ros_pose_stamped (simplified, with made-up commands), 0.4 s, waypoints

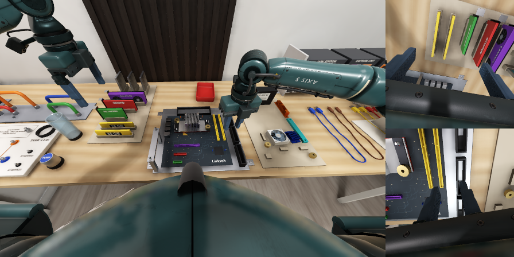R 414 -142 77, 0 0 -100, 21 -98 0, 34. L 460 318 192, 0 0 -100, 100 3 0, 110. Base. Head 0 50. Camera 106 0 426, 64 0 -77, 0 -100 0
right_pose: {position: {x: 0.4136, y: -0.1423, z: 0.0772}, orientation: {x: -0.995, y: -0.104, z: -0.001, w: 0.000}}
right_gripper: {position: 0.0335}
left_pose: {position: {x: 0.4605, y: 0.3175, z: 0.1917}, orientation: {x: 0.698, y: 0.716, z: -0.002, w: 0.000}}
left_gripper: {position: 0.1100}
base: {forward: 0.0000, left: 0.0000, turn_left: 0.000}
head: {pan: -0.002, tilt: 0.872}

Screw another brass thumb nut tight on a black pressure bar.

right_pose: {position: {x: 0.3649, y: -0.2977, z: 0.0602}, orientation: {x: -0.957, y: -0.289, z: 0.002, w: -0.003}}
left_pose: {position: {x: 0.4603, y: 0.3174, z: 0.1915}, orientation: {x: 0.698, y: 0.716, z: -0.001, w: 0.000}}
base: {forward: 0.0001, left: 0.0000, turn_left: 0.000}
